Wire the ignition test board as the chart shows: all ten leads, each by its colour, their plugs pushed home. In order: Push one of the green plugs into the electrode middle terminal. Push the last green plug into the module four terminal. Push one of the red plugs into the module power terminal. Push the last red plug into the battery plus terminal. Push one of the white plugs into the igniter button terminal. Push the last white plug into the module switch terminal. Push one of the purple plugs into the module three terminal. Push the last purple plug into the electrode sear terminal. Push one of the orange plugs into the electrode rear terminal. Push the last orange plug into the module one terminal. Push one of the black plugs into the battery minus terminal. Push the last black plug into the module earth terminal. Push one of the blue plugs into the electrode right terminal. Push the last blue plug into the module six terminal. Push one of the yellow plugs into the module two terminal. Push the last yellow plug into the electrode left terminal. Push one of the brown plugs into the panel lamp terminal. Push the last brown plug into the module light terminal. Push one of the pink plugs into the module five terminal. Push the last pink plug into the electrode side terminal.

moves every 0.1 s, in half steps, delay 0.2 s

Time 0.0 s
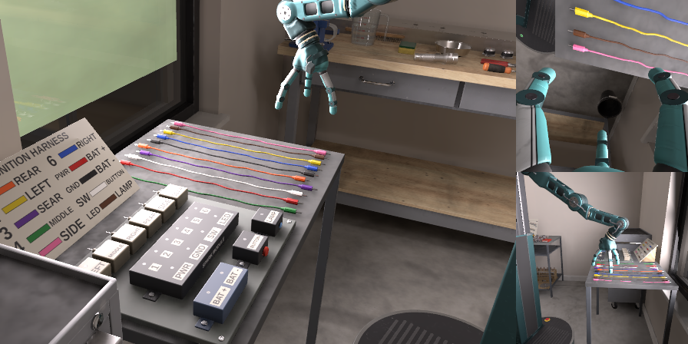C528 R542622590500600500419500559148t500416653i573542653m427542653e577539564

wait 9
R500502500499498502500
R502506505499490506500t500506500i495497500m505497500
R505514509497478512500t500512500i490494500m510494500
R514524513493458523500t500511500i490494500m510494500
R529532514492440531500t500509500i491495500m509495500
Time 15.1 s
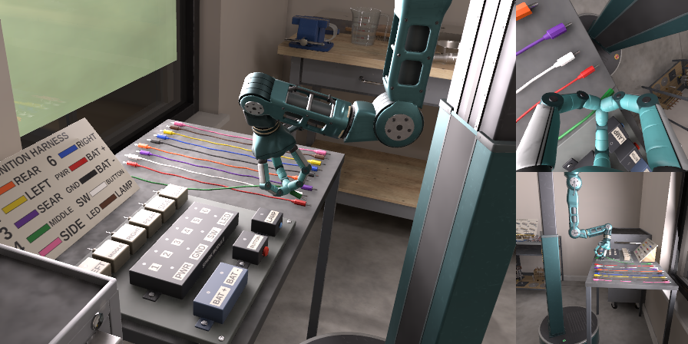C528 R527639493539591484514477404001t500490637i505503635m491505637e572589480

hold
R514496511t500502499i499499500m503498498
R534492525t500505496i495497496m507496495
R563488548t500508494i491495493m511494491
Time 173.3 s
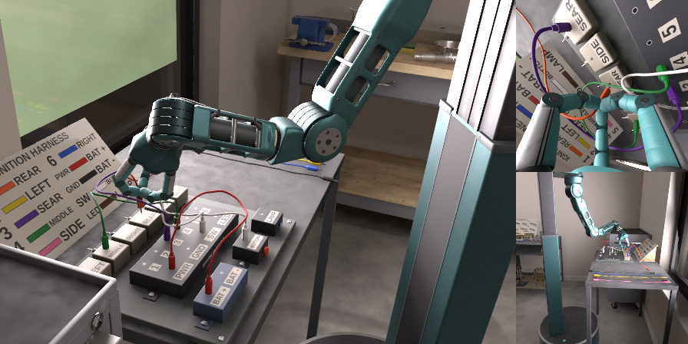C528 R452629466465592518504521402000t500490637i504502636m491505637e533592464

R497510501
R496510498
R498508499
R500510500
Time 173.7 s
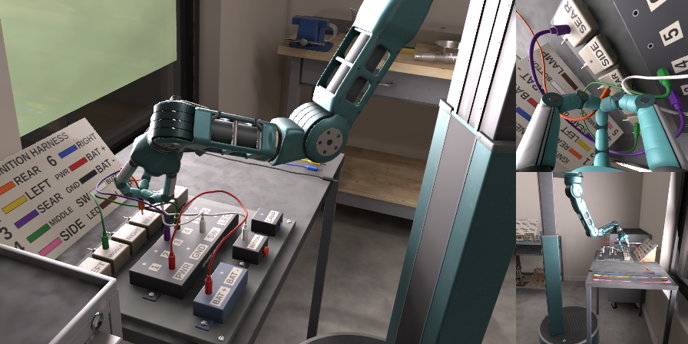C528 R452631466465592518504521402000t500490637i504502636m491505637e533592464

R502514501
R503518499
hold
R504518500
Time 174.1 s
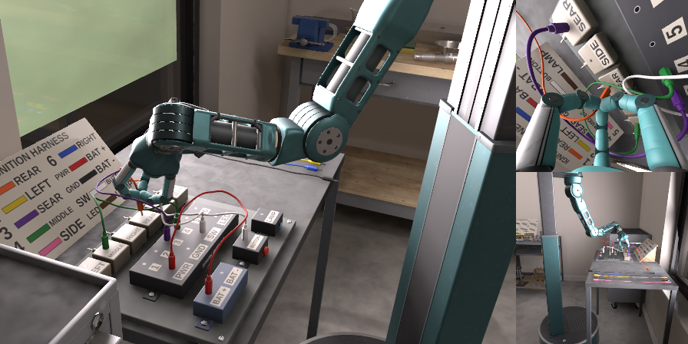C528 R452631466464591518503521402000t500490637i504502635m491505637e533592464

R504518502500500496500
hold
hold
hold
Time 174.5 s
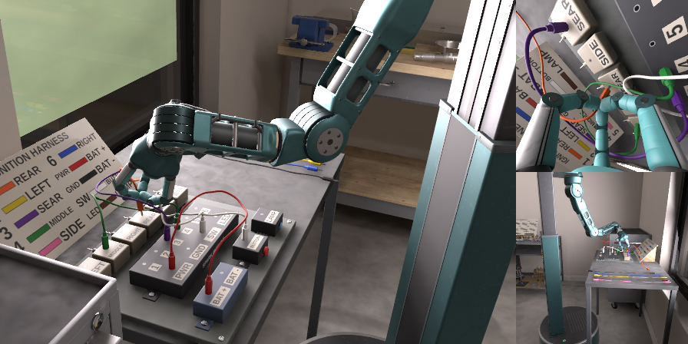C528 R452632466464591518503521402001t500490637i504502635m490506637e533592464

R504502500
R503490499
R500486500
R500486500
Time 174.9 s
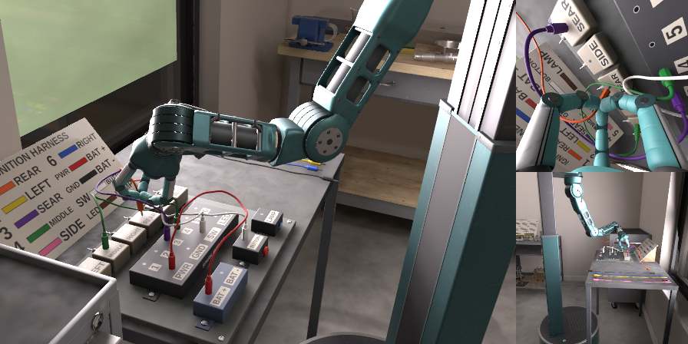C528 R452631466465592518504521402001t500490637i504502635m491505637e533592464

R502492501
hold
hold
hold
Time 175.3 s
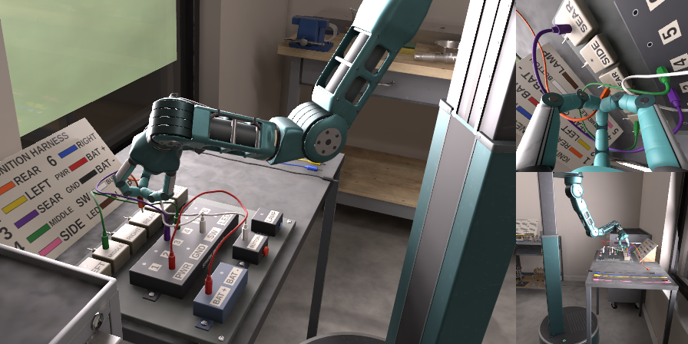C528 R452629466465592518504521402001t500490637i504502635m491505637e533592464

R498502499
R496502498
R496504498
R498506499
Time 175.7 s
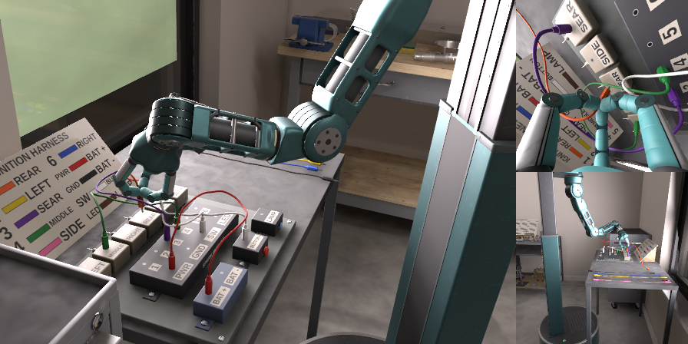C528 R452630466465592518504521402001t500490637i504502635m491505637e532591464

R498508499
R498510499
R498510499
R500510500
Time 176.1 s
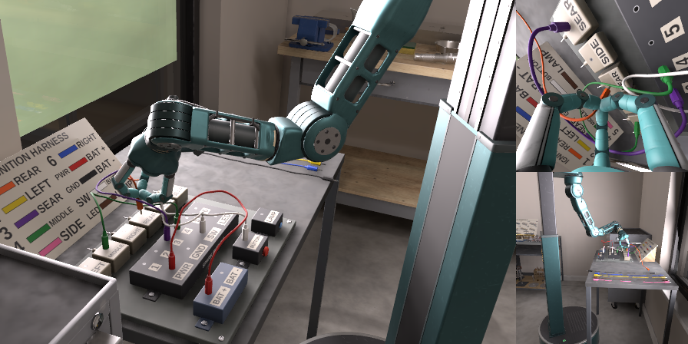C528 R452631466465592518504521402001t500490637i504502635m491505637e532591464

R502510501
R502512501
R502510501500500500500
hold
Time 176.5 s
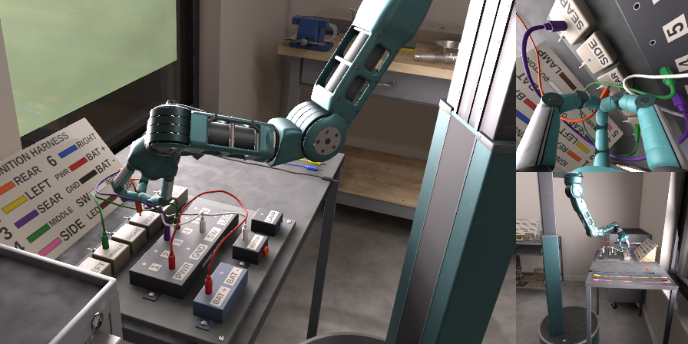C528 R451632466465592518504521402001t500490637i504502635m491505637e532591464

hold
R502516501
R502524501
R502528501
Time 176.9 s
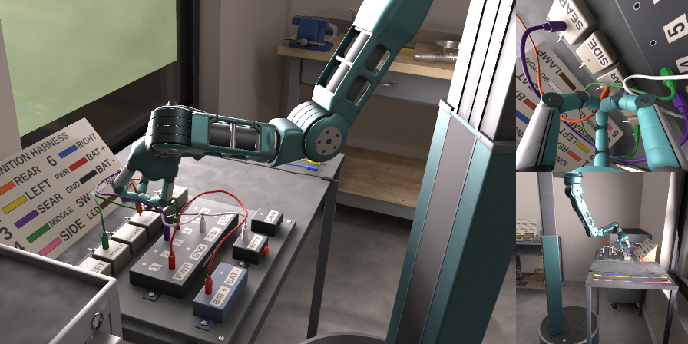C528 R451633466464592518503521402001t500490637i504502635m491505637e533592464

R502534501
R502540501
R502540501
hold
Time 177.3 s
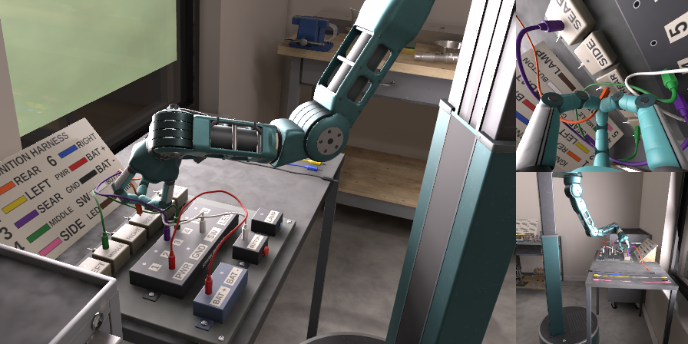C528 R451634466463591518503521402001t500489636i504502634m490506637e533591464

hold
hold
hold
hold
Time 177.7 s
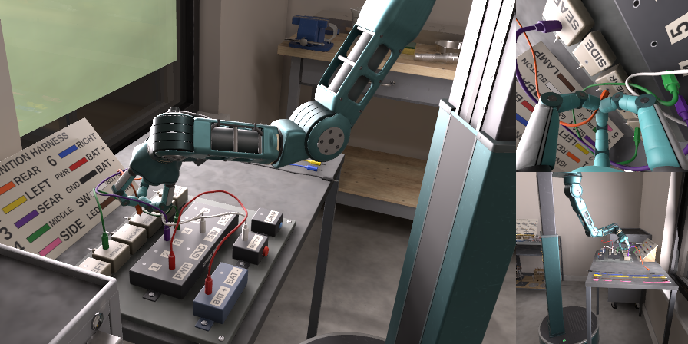C528 R451635466463591518503521402001t500489636i504502634m490506637e533592464

hold
R496534505
R492534507
R490532502
R491532496
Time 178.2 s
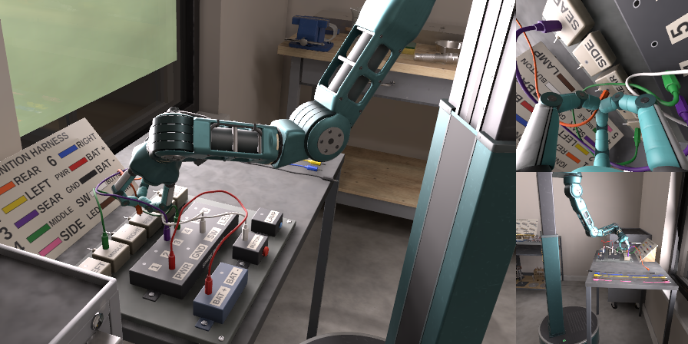C528 R451635466463591518503521402002t500489636i504502633m490506637e532591464

R495532491
R501532489
R506532492
R511532496
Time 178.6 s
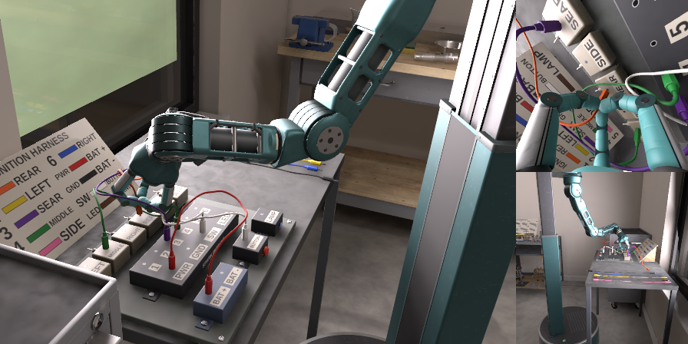C528 R451635465463591519502521402001t500489636i504502633m490506637e532591463

R512532503
R510532511
R503532517
R491522514
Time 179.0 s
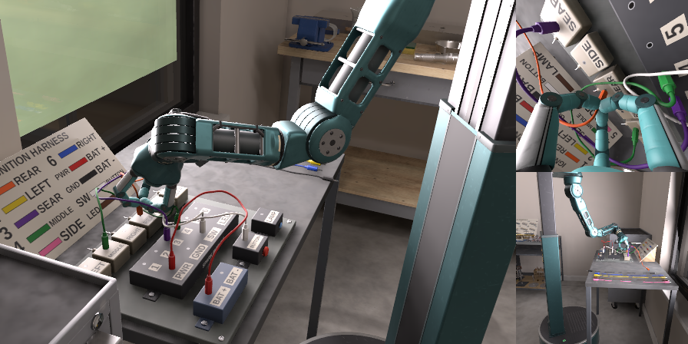C528 R453636465463591518503521402001t500489637i503502634m490506637e534592464

R489522510
R484522506
R489522504
R493522501
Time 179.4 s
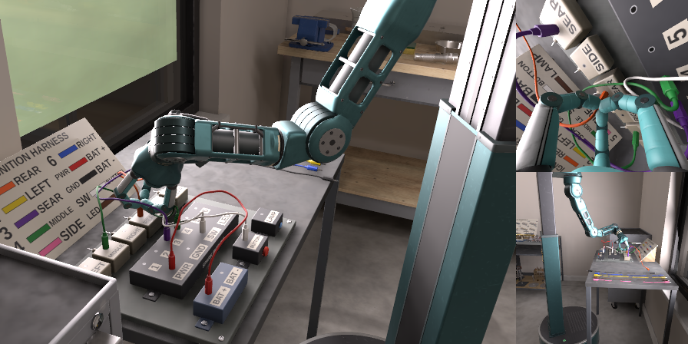C528 R452636466464592518503521402001t500489636i504502634m489506637e533592464

R496522500
hold
R496522500
hold
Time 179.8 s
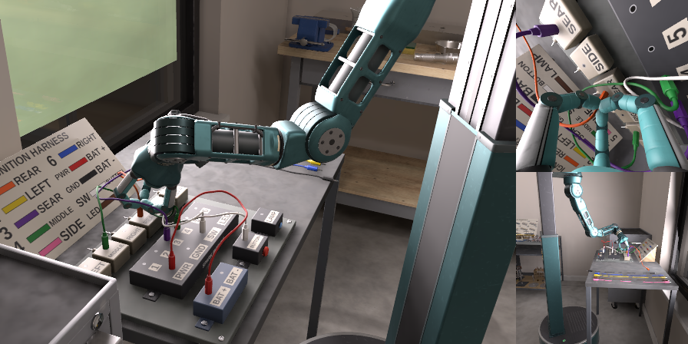C528 R452636466464591518503521402001t500489636i503502634m490506637e533592464

R495520502i487492490
R497510501501500498500t500510494i492495494m513493490
R500498500500500500500t500502498i502501500m504498496
R508484497t500497499i509505502m498501499
R520464492499502502500t500496499i510506502m497502499
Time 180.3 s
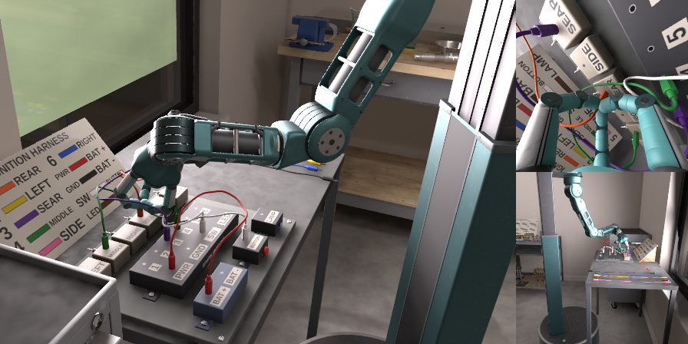C528 R452636466464591518503521402001t500489637i504502634m490506637e534592464

R536434486494506508500t500496501i510506503
R542414487486516520500t500498501i508504502
R528414507470534543500i503502501
R501428529456552563500i499500500
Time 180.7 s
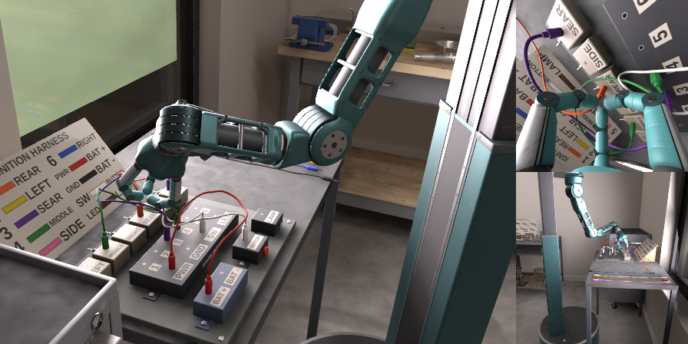C528 R457626464460590517499518402013t500485636i513508636m487507636e538594465

R481450553448566571500
R473468565446574570500
R473480576446578570500i499499500
R474486583447580568500
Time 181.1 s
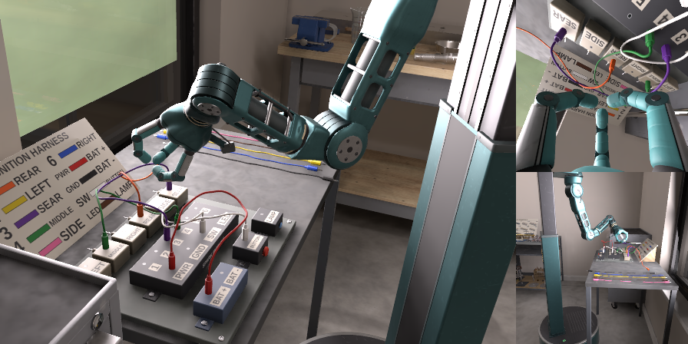C528 R456612470430571512463479410015t500485637i514508637m487508636e545597470

R478490587448582566500
R483496592447584563500
R488498594447586563500
R492500596446586561500
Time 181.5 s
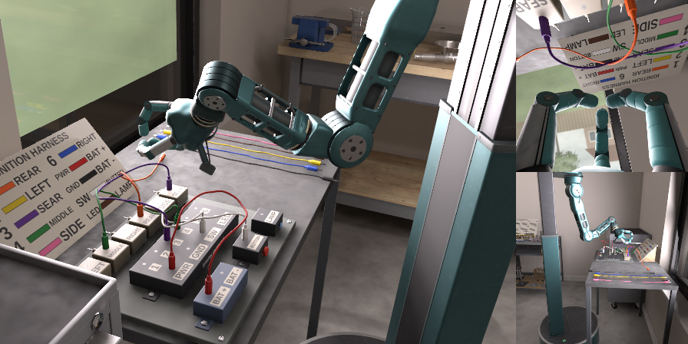C528 R450609488416542536446428457014t500485637i513508637m487508636e547599475

R500502593445588558500
R505504591446588556500
R508506588446588552500
R508506584444590551500
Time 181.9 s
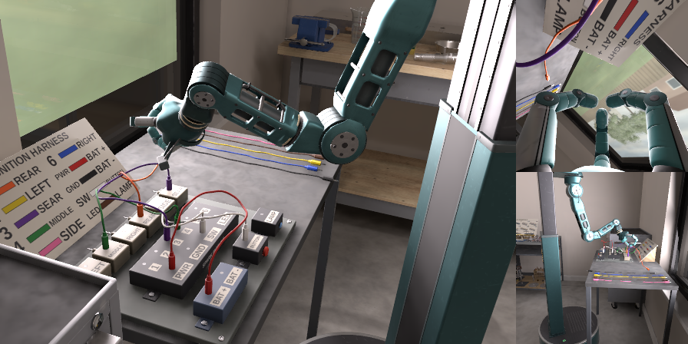C528 R449609509435530570475405518014t500485637i513508637m487508636e543597478

R509508578443590550500
R513514570442590547500
R511518565441590545500
R507524559439588544500
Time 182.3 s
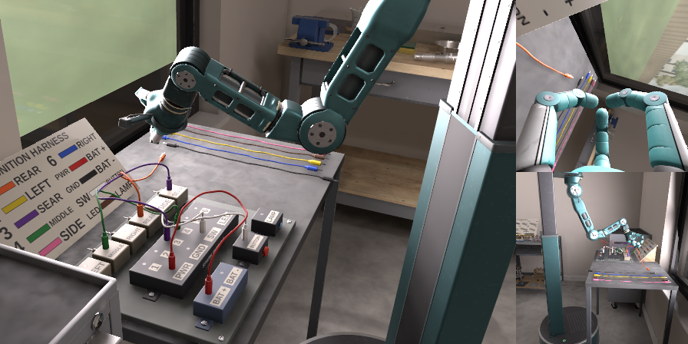C528 R452611526473546585532421553014t500485637i513508637m487508636e533593483

R503536548441584540500
R501548540447576537500
R499558526461554526500
R498560513477532516500
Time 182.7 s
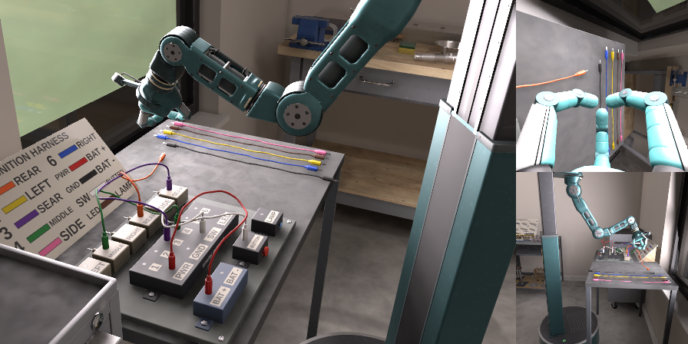C528 R454618537504576565581460542014t500485637i513508637m487508636e526589492

R500548504489514508500
R500532500
R501516498
hold
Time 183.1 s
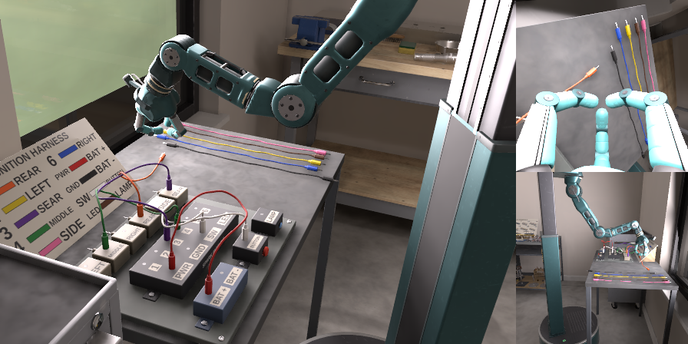C528 R454629539508586551592475529014t500485637i513508637m487508636e527589495

hold
hold
R493510505500496500500
R487522514500494500500
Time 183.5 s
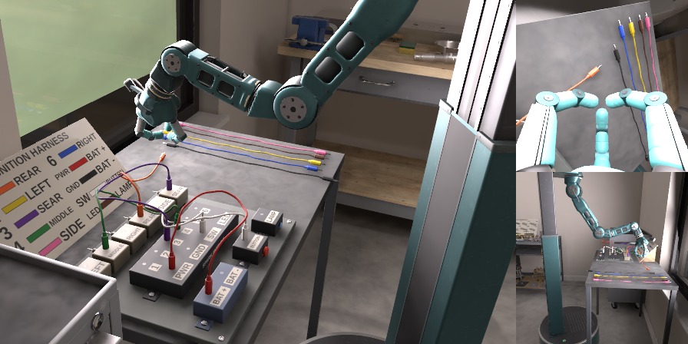C528 R454630539508586551592475529014t500485637i513508637m487508636e527589494

R484536519501494498500
R482546520500494500500
R479556521500492500500
R481560522500492500500
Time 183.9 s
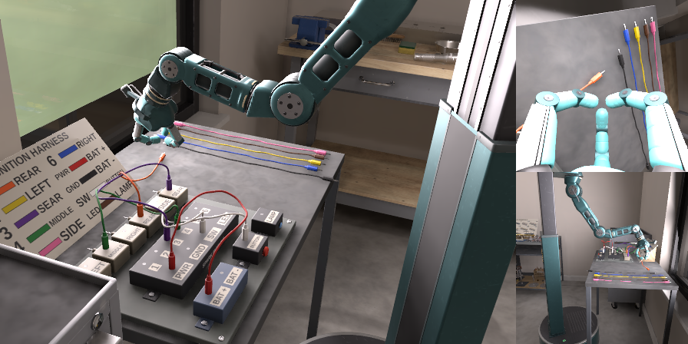C528 R450637542506586551591474533014t500485637i513508637m487508636e525587496

R488554521
R497540521
R501528516
R503522512
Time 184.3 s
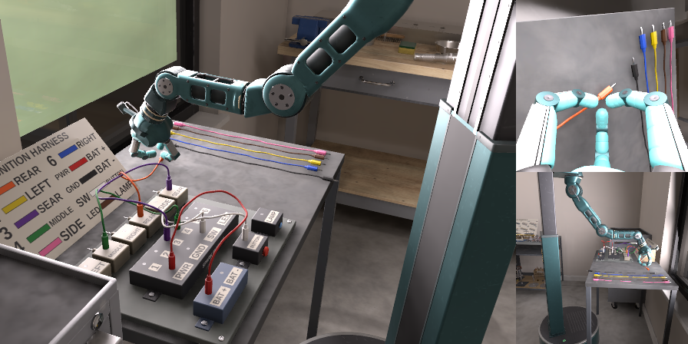C528 R448648547505586552590473536014t500485637i513508637m487508636e521584499

R502514510
R500508509
R499502506
R501502503
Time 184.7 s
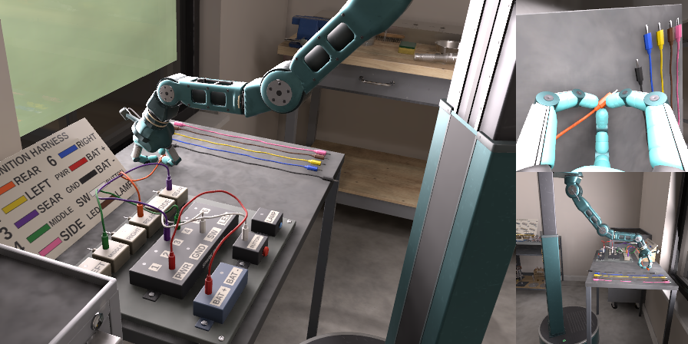C528 R448651549504586552590474536014t500485637i513508637m487508636e521583501

Rm500500501
hold
hold
Rt500505500m504498500
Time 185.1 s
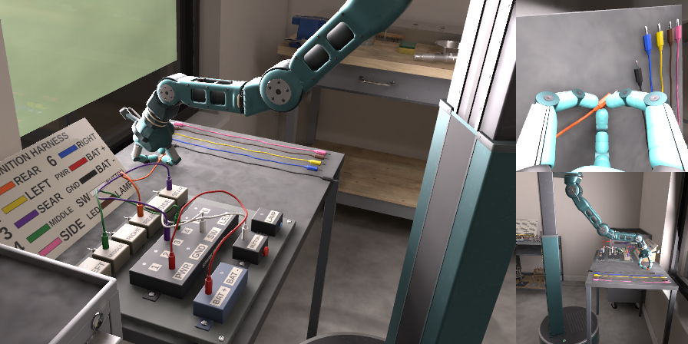C528 R448651549504586551590474536014t500485637i513508637m487508636e520583501

hold
Rt500505500m504497500
Rt500501498i497498498m502499498
Rt500503496i493496495m506497495
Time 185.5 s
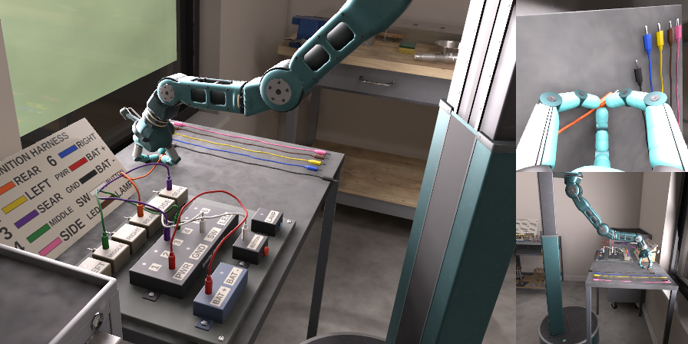C528 R448651549504586551590474536009t500489637i513508637m489506637e520583501

Rt500501498i495497497m503498497
Ri497499499
Rt500502498i500500501m504498497
R500500500t500503498i500500501m505497496
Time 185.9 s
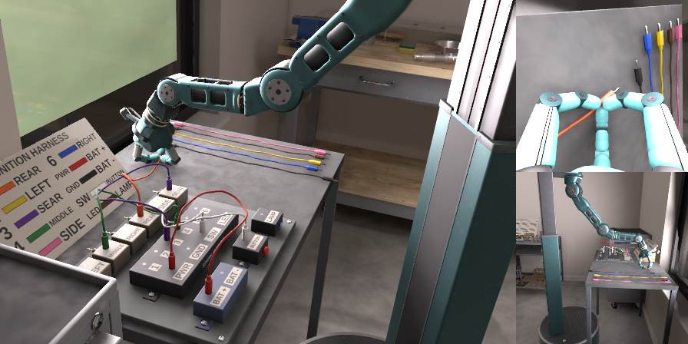C528 R448651549504586551590474536005t500489636i509505633m490506636e521583501

R500496500t500503497i499500501
R500488500t500504497m506496495
R500476500
R500466500t500505497i495497497m507496495
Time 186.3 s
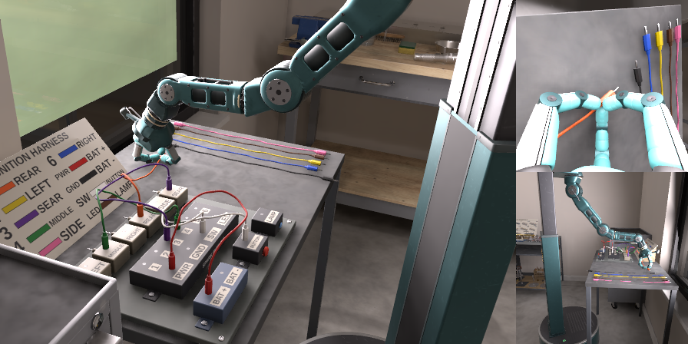C528 R448650550504586551590474536005t500489635i509505634m491505636e521583501

R500454500
R500452500i496498498
R500460500
R500474500
